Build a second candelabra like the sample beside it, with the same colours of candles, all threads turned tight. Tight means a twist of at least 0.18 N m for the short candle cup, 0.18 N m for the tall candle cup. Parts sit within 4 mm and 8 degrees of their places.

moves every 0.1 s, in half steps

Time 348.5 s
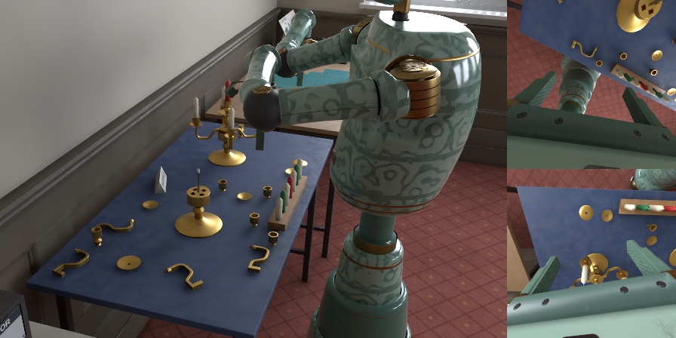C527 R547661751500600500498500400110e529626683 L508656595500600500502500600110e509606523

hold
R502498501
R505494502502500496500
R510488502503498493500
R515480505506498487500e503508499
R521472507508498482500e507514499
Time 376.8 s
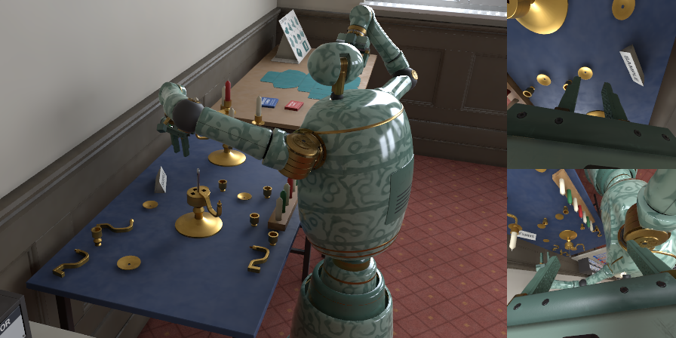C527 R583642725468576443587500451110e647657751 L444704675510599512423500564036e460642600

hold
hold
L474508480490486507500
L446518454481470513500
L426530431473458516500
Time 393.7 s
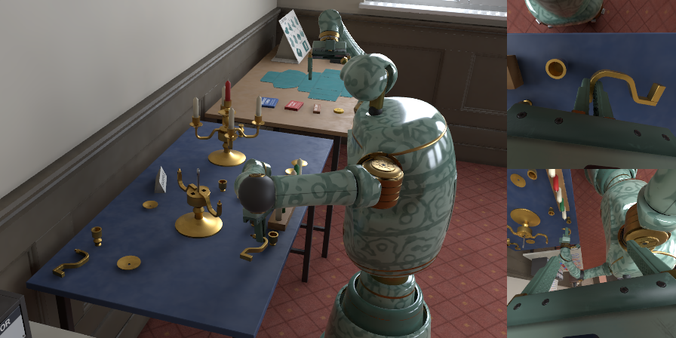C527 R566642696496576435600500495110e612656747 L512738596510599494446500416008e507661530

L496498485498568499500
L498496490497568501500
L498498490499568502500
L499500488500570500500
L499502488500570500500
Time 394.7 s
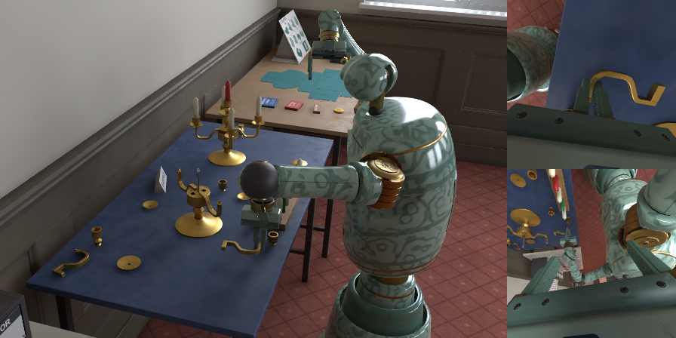C527 R566642696496576435600500495110e612656747 L510741587498599489402500522008e508653529

hold
hold
L500498500
L501500498
L501514498
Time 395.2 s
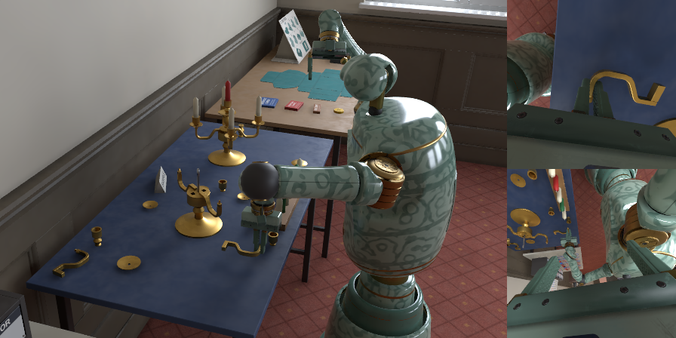C527 R566642696496576435600500495110e612656747 L510742586497599490404500527008e508653529

L500528500
L500530500
L503522499
L503516499
L500512500502502501522
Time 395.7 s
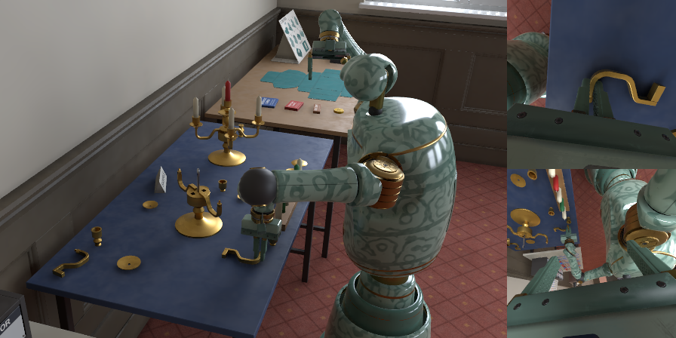C527 R566642696496576435600500495110e612656747 L510749586497599490404500527008e507657530

L500506500
L501502498500500500500
hold
hold
hold
L500474500
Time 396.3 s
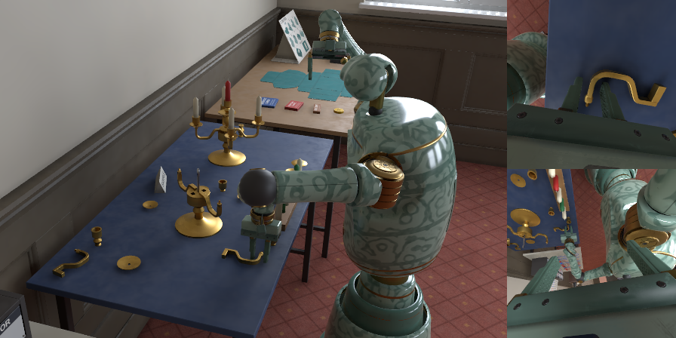C527 R566642696496576435600500495110e612656747 L510749586497599490404500528030e507658530

L500450500495500502506e503458503
L504440491477500507500e498438543
L507450484457500512500e494440587
L501468492442500516500
L492486503435500519500
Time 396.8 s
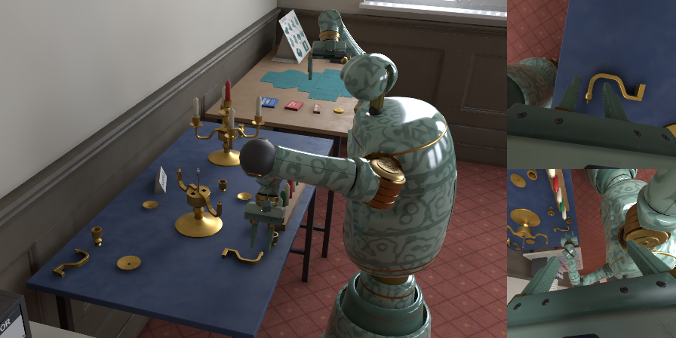C527 R567642696496576435600500495110e612656747 L511737584488591460404500528036e507646545

L494496508435502519500
L499496508442502518500
L502496505465500510500
hold
hold
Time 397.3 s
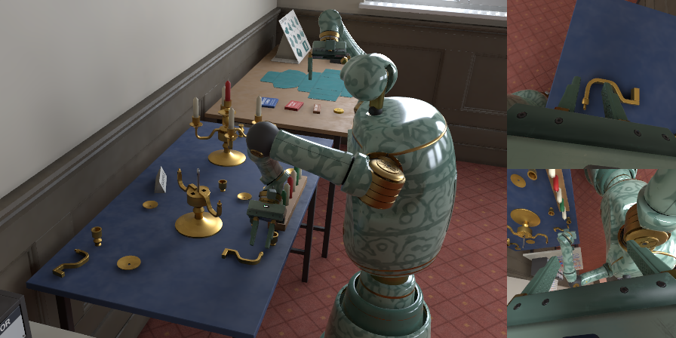C527 R566642696496576435600500495110e612656747 L510737586481571432404500527036e510646574

L501500498500500500500
hold
L501502498
L501516494499498502500
L502534490499496502500
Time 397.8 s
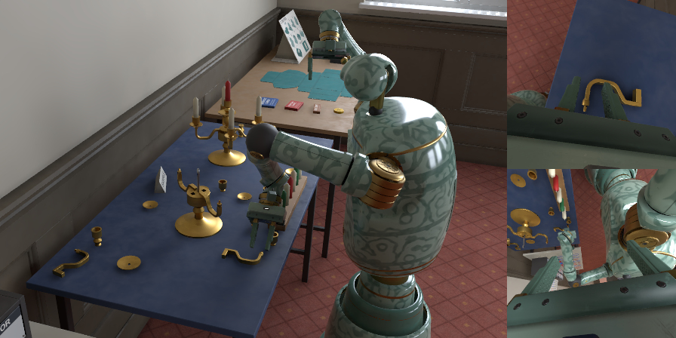C527 R567642696496576435600500495110e612656747 L510739585481570431404500526036e510648575

L501540492
L500538496500498500500
L500528500
L502520501
hold
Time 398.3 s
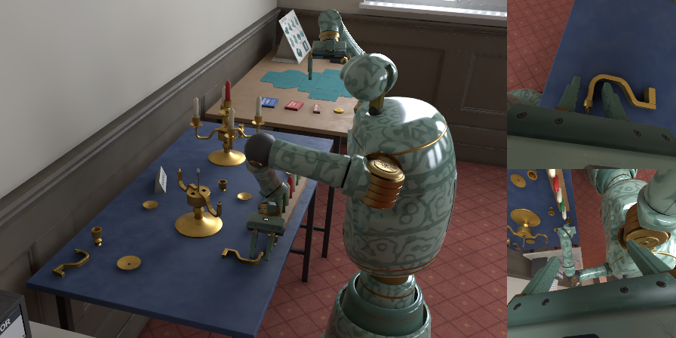C527 R566642696496576435600500495110e612656747 L510747584482570431403500525036e510655576

hold
hold
L500500500500500500464
hold
hold
hold
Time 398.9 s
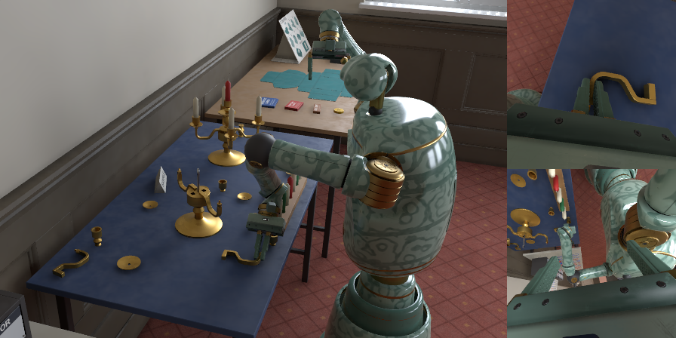C527 R567642696496576435600500495110e612656747 L510747584482570431403500525008e510655576

hold
hold
hold
hold
L501472498
L501446498502498501500
